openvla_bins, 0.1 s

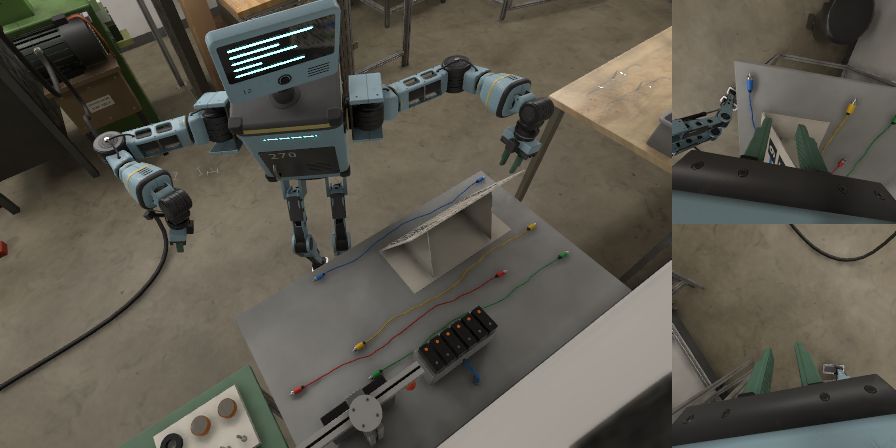R -522 68 1259, -24 62 75, -19 -79 59, 30. L 577 -196 1255, -5 65 76, 47 69 -55, 34. Base. Camera 1119, -10 -58 -81

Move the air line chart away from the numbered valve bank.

128 128 128 128 128 128 70 128 128 128 128 128 128 79 127 142 126
